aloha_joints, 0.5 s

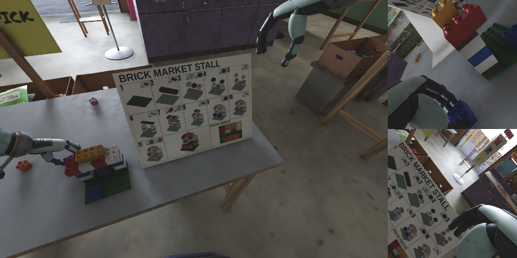R joints 89 68 -27 107 125 -120 73, 520 -197 1122, 0 0 -100, 91 42 0, 52, tips 13 7 104, 18 71 105, 3 71 105. L joints 21 53 10 101 113 -103 -12, 480 371 809, 0 0 -100, -55 84 0, 26, tips 13 -19 104, 18 -57 105, 3 -58 105. Torso joints 163. Base. Camera 200 -5 1271, 64 -6 -77, -7 -100 2
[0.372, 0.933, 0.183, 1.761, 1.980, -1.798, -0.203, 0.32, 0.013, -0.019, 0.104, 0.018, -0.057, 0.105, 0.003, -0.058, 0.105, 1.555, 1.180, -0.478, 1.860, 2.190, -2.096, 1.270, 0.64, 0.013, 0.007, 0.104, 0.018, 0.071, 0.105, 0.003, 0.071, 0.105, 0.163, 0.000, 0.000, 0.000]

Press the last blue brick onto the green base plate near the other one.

[0.628, 1.146, 0.078, 1.792, 2.226, -1.891, 0.034, 0.14, 0.015, -0.046, 0.095, 0.017, -0.040, 0.100, 0.004, -0.048, 0.102, 1.554, 1.181, -0.477, 1.860, 2.190, -2.096, 1.270, 0.64, 0.013, 0.008, 0.104, 0.018, 0.071, 0.105, 0.003, 0.071, 0.105, 0.163, 0.000, 0.000, 0.000]
